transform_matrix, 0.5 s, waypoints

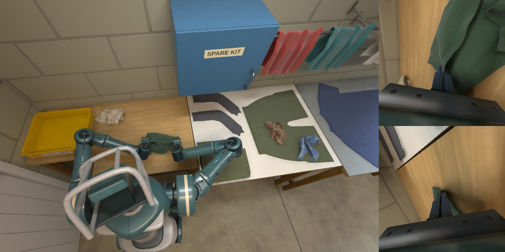R 405 -184 32, 68 1 -73, -73 0 -68, 2. L 430 6 31, 68 2 -74, -74 -1 -68, 2. Base. Camera -56 -201 1080, 49 -6 -87, -9 -100 2
right matrix: 0.008 -0.735 0.678 0.405 -1.000 -0.004 0.008 -0.184 -0.003 -0.678 -0.735 0.032; gripper: 0.002
left matrix: 0.021 -0.737 0.675 0.430 -1.000 -0.014 0.016 0.006 -0.002 -0.675 -0.737 0.031; gripper: 0.002
base: 0.000 0.000 0.000

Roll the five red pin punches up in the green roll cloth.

right matrix: 0.009 -0.736 0.677 0.401 -1.000 -0.005 0.008 -0.186 -0.002 -0.678 -0.736 0.038; gripper: 0.015
left matrix: 0.021 -0.738 0.675 0.426 -1.000 -0.013 0.017 0.007 -0.004 -0.675 -0.738 0.037; gripper: 0.015
